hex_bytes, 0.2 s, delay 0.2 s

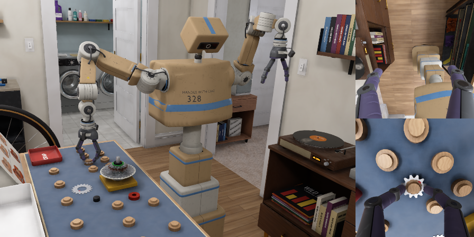R -372 643 1386, 0 100 0, 96 0 -28, 35, tips 0 -26 146, 0 25 146. L 453 266 1495, 0 100 0, -87 0 -50, 126, tips 0 75 146, 0 -74 147. Base. Camera 1540, 1 30 95, 100 -5 0

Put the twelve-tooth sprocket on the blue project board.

7FE7FF7F6800800800B178007628158008AC81B7FF804800800800800000800800800800800800800800800
